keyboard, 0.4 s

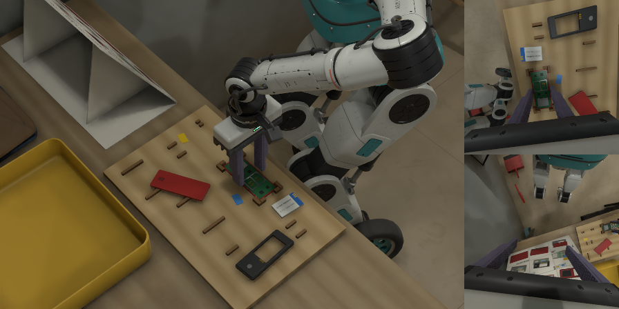R -181 948 1299, 0 100 0, 24 0 -97, 128. L 1 1223 907, 1 100 -1, -76 0 -65, 45. Camera 2041, -2 79 61, 100 3 0

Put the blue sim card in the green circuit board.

L> a20 r17 s42 e14 x22
